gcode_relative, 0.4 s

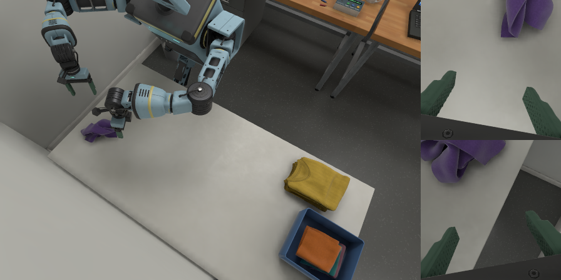R 553 -220 945, 20 12 -97, 61 -79 3, 88. L 590 59 946, 12 -16 -98, -87 -50 -2, 89. Base. Camera 800 650 1898, -35 -22 -91, -54 84 1

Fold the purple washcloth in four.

T1 G91 G1 X2.8 Y1.4 Z-1.1 A0.1 B-0.2 C0.5 S88.3
T2 G91 G1 X1.0 Y-5.0 Z-2.5 A-0.1 B-0.3 C-0.6 S88.5
